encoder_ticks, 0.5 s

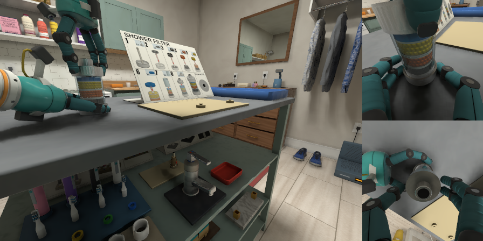R joints 128 42 -79 68 104 -97 88, 590 -60 989, 0 0 -100, 83 -55 0, 68, tips 0 -43 145, 12 42 147, -12 42 147. L joints 69 41 -44 113 28 -40 115, 583 -61 899, 62 -72 -30, -78 -62 -12, 60, tips 0 33 145, 12 -48 147, -12 -41 149. Torso joints 383. Base. Head -33 15. Camera 174 -51 956, 81 -53 -26, -55 -84 0
3507,2530,1147,2818,3236,947,3046,68,0,-43,145,12,42,147,-12,42,147,2831,2516,1548,3330,2364,1587,3356,60,0,33,145,12,-48,147,-12,-41,149,383,0,0,2048,1671,2219

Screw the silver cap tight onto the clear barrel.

3489,2530,1193,2826,3202,921,2332,68,0,-43,145,12,42,147,-12,42,147,2836,2518,1551,3335,2366,1582,3357,45,0,14,140,12,-48,147,-12,-15,145,381,0,0,2048,1672,2219
